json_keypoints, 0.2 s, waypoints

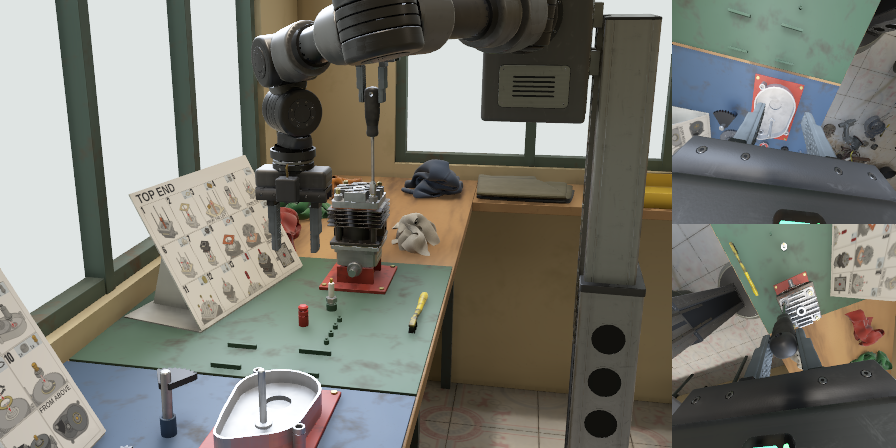R 379 -44 1231, -2 -1 -100, 99 -12 -1, 32. L 387 454 1062, 0 -1 -100, -100 -4 0, 52. Base. Camera 6 1567 1435, 26 -92 -28, -96 -27 -1
{"right": {"points": [380.6, -42.4, 1350.6, 352.7, -41.1, 1231.0, 404.8, -47.2, 1230.2]}, "left": {"points": [386.8, 454.4, 1182.1, 351.2, 452.2, 1062.1, 422.9, 455.3, 1062.2]}, "base": [0.0, 0.0, 0.000]}

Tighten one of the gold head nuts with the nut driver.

{"right": {"points": [380.2, -42.8, 1350.5, 368.6, -39.9, 1230.7, 387.4, -48.0, 1230.4]}, "left": {"points": [386.6, 454.6, 1182.0, 351.1, 452.4, 1061.9, 422.8, 455.5, 1062.1]}, "base": [-0.1, 0.0, 0.001]}
